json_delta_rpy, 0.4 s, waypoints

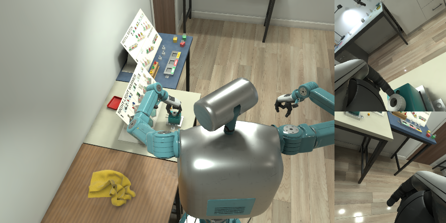R 390 -376 191, -21 -6 -98, 81 56 -20, 25, tips 15 19 124, 15 75 126, 6 43 74. L 506 204 89, -1 1 -100, -4 100 1, 20, tips 15 -23 124, 15 -70 126, 7 -45 62. Base. Camera -577 187 1419, 64 3 -77, -1 -100 -6

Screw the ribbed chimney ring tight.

{"right": {"position": {"x": 0.1, "y": -0.4, "z": 0.1}, "rotation": {"roll": -0.1, "pitch": -0.1, "yaw": 0.5}, "grip": 0.25, "thumb": {"thumb_x": 0.0, "thumb_y": 0.1, "thumb_z": 0.0}, "index": {"index_x": -0.1, "index_y": -0.3, "index_z": 0.0}, "middle": {"middle_x": -0.1, "middle_y": 0.3, "middle_z": -0.4}}, "left": {"position": {"x": -0.4, "y": -0.4, "z": 0.3}, "rotation": {"roll": -0.3, "pitch": -0.4, "yaw": 49.1}, "thumb": {"thumb_x": 0.1, "thumb_y": -0.1, "thumb_z": 0.0}, "index": {"index_x": 0.0, "index_y": -0.5, "index_z": 0.0}, "middle": {"middle_x": -1.0, "middle_y": 1.0, "middle_z": 10.1}}, "base": {"forward": 0.1, "left": -0.1, "turn_left": 0.0}}
